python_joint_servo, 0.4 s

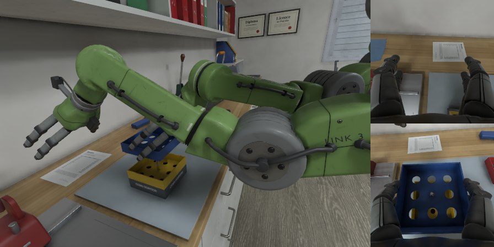R joints -53 -4 70 41 -5 -82 152, 532 222 155, 70 20 -69, 28 -96 0, 125, tips 18 -72 146, 18 70 147, -18 77 141, -18 -77 141. L joints 20 -10 68 61 156 82 -113, 655 408 210, 72 27 -64, 35 -94 0, 126, tips 18 74 147, 18 -74 147, -18 -74 147, -18 74 147. Torso joints 752. Base. Camera 123 484 389, 66 -65 -37, -72 -69 -7
right.servo_j([-0.928, -0.077, 1.227, 0.714, -0.080, -1.424, 2.646])
right.gripper.move(0.125)
right.move_thumb(0.018, -0.072, 0.146)
right.move_index(0.018, 0.070, 0.147)
right.move_middle(-0.018, 0.077, 0.141)
right.move_ring(-0.018, -0.077, 0.141)
left.servo_j([0.348, -0.172, 1.189, 1.065, 2.728, 1.428, -1.975])
left.gripper.move(0.126)
left.move_thumb(0.018, 0.074, 0.147)
left.move_index(0.018, -0.074, 0.147)
left.move_middle(-0.018, -0.074, 0.147)
left.move_ring(-0.018, 0.074, 0.147)
torso.move(0.752)
base.move(0.000, 0.000, 0.000)

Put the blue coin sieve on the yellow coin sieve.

right.servo_j([-0.927, -0.078, 1.133, 0.699, -0.147, -1.300, 2.659])
right.gripper.move(0.111)
right.move_thumb(0.019, -0.038, 0.151)
right.move_index(0.018, 0.014, 0.148)
right.move_middle(-0.018, 0.060, 0.147)
right.move_ring(-0.018, -0.052, 0.149)
